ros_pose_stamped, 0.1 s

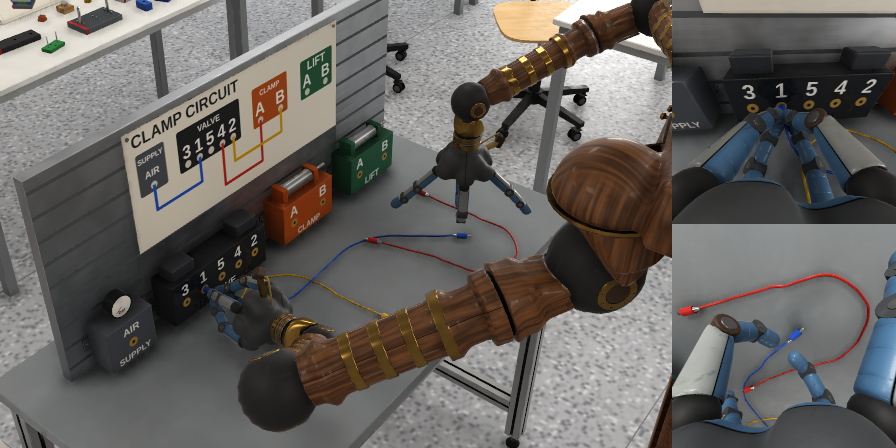R 596 -306 55, -1 0 -100, -55 83 1, 24, tips 0 -22 163, 146 0 157, 1 22 162, -145 0 159. L 808 241 66, 98 -9 -17, 6 -71 70, 0, tips 0 6 178, 10 -3 182, -1 -13 179, -14 3 181. Base. Camera -217 1160 1286, 50 -62 -61, -78 -63 0
right_pose: {position: {x: 0.5959, y: -0.3058, z: 0.0552}, orientation: {x: 0.289, y: -0.957, z: -0.003, w: 0.004}}
right_gripper: {position: 0.0239}
right_thumb: {thumb_x: 0.0000, thumb_y: -0.0220, thumb_z: 0.1631}
right_index: {index_x: 0.1458, index_y: 0.0000, index_z: 0.1574}
right_middle: {middle_x: 0.0006, middle_y: 0.0215, middle_z: 0.1625}
right_ring: {ring_x: -0.1445, ring_y: 0.0001, ring_z: 0.1590}
left_pose: {position: {x: 0.8082, y: 0.2414, z: 0.0661}, orientation: {x: 0.719, y: 0.262, z: 0.584, w: 0.273}}
left_gripper: {position: 0.0000}
left_thumb: {thumb_x: 0.0000, thumb_y: 0.0063, thumb_z: 0.1779}
left_index: {index_x: 0.0101, index_y: -0.0032, index_z: 0.1824}
left_middle: {middle_x: -0.0015, middle_y: -0.0130, middle_z: 0.1795}
left_ring: {ring_x: -0.0137, ring_y: 0.0029, ring_z: 0.1806}
base: {forward: 0.0000, left: 0.0000, turn_left: 0.000}

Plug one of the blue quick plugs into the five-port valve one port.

right_pose: {position: {x: 0.5956, y: -0.3054, z: 0.0556}, orientation: {x: 0.286, y: -0.958, z: -0.002, w: 0.003}}
right_gripper: {position: 0.0240}
right_thumb: {thumb_x: 0.0000, thumb_y: -0.0221, thumb_z: 0.1632}
right_index: {index_x: 0.1457, index_y: 0.0000, index_z: 0.1575}
right_middle: {middle_x: 0.0005, middle_y: 0.0217, middle_z: 0.1627}
right_ring: {ring_x: -0.1462, ring_y: 0.0001, ring_z: 0.1578}
left_pose: {position: {x: 0.8073, y: 0.2412, z: 0.0662}, orientation: {x: 0.719, y: 0.262, z: 0.583, w: 0.274}}
left_thumb: {thumb_x: 0.0000, thumb_y: 0.0020, thumb_z: 0.1754}
left_index: {index_x: -0.0039, index_y: 0.0002, index_z: 0.1748}
left_middle: {middle_x: 0.0000, middle_y: -0.0039, middle_z: 0.1745}
left_ring: {ring_x: -0.0010, ring_y: 0.0003, ring_z: 0.1738}
base: {forward: 0.0001, left: 0.0000, turn_left: 0.000}
